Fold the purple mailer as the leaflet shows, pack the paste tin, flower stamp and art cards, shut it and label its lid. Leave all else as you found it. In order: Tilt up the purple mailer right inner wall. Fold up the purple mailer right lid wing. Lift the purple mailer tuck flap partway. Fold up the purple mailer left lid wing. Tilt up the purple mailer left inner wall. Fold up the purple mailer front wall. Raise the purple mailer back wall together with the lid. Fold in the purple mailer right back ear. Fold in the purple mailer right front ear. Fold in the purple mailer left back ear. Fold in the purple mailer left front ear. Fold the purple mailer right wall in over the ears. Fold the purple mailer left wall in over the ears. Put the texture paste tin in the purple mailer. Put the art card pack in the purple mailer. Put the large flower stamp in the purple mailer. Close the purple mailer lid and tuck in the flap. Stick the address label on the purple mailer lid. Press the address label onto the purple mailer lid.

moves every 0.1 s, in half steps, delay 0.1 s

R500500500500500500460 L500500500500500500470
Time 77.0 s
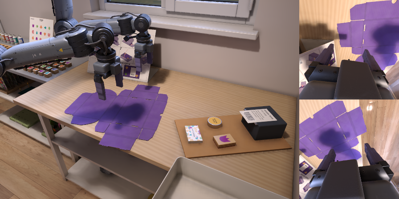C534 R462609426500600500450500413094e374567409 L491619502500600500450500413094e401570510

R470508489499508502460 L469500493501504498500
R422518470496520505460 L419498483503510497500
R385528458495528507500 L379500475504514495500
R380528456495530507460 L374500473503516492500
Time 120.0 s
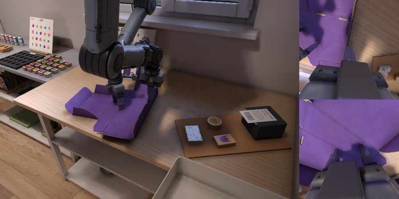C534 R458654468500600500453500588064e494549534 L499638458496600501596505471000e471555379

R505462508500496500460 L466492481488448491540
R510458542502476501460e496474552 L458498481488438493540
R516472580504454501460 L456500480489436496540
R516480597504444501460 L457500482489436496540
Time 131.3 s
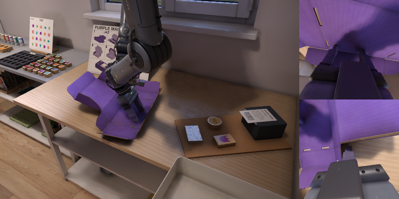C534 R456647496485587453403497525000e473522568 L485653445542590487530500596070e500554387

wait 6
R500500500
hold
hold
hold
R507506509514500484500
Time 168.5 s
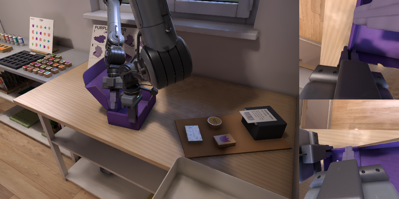C534 R459636433494581442404511526000e455540539 L480643425497600494534507594012e509549357

R501516503
R504516508
R505520510 L503510499
R506524513
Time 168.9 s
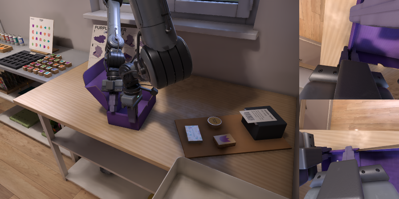C534 R459637432494580441404511526000e456540538 L480643425497600494534507594012e509549357

R505528515e498504493 L503510499
hold
L504506501500500500500
hold
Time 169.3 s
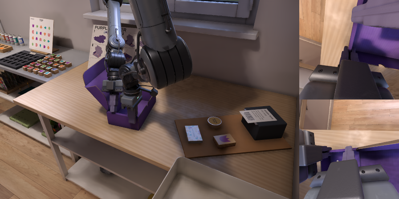C534 R459638433494580440404511525000e455540538 L480644425497600493534507594010e509549357

hold
R505526510 L503504499498500499509
R503528510 L503506499
R504528508 L503506499
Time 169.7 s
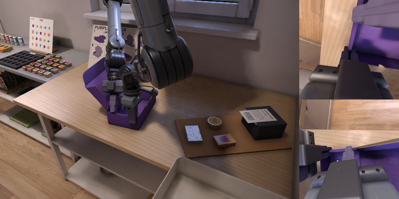C534 R459638433494580440404512525000e455540538 L480645425497600494533507594010e510549357

hold
L503502499500502500509
hold
hold
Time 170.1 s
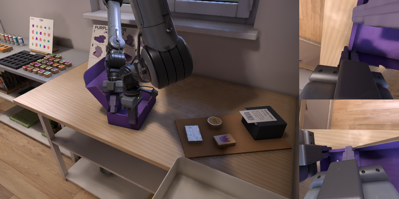C534 R459638433494580440404512525000e455541538 L480645425497600494534507594011e510549357

hold
hold
L503502499498500499515
hold
hold
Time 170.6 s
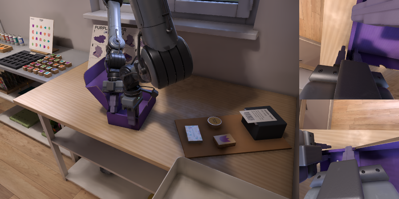C534 R459638433494580440404512525000e455541538 L480645425497600493534507594026e509549357

hold
R505510510 L501488498
R506482513 L500464500
R523458525510508495500 L499448502
